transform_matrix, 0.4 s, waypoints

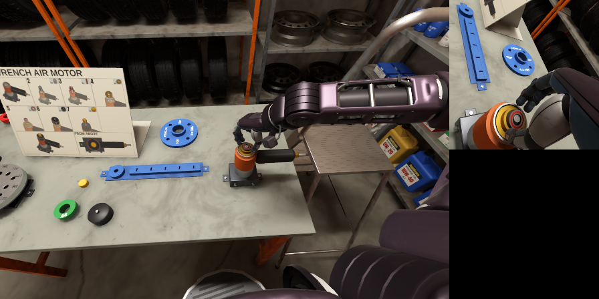R 424 -172 178, -3 3 -100, 87 49 -1, 30, tips 13 18 104, 20 61 105, 5 61 105, -9 34 54, -19 34 47. Base. Camera 123 -24 583, 59 -17 -79, -28 -96 0
matrix: -0.491 0.871 -0.027 0.424 0.871 0.491 0.026 -0.172 0.036 -0.010 -0.999 0.178; gripper: 0.030; thumb: 0.013 0.018 0.104; index: 0.020 0.061 0.105; middle: 0.005 0.061 0.105; ring: -0.009 0.034 0.054; little: -0.019 0.034 0.047
base: 0.000 0.000 0.000

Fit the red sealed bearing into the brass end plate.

matrix: -0.491 0.871 -0.026 0.425 0.871 0.491 0.026 -0.172 0.035 -0.010 -0.999 0.190; ring: -0.009 0.034 0.055; little: -0.019 0.034 0.048
